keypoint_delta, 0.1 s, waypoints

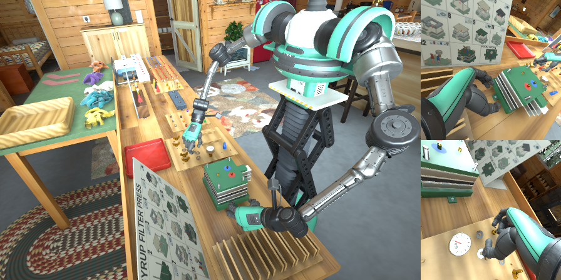R -106 667 849, 0 100 0, -48 0 -88, 20, tips 16 22 107, 17 71 108, 6 44 74, -10 40 66, -21 39 59. L 75 632 499, -2 56 83, 97 -17 14, 45, tips 15 -17 124, 24 -77 125, 7 -77 125, -10 -40 66, -21 -40 59. Base. Camera 719, -3 58 81, 100 5 0

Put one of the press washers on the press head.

R508538495497499497501499504t500500500i500500500m500501500r500500499l499501499 L500500500504499501496501499t500500500i499500500m500500500r500500500l500500499 B500500500
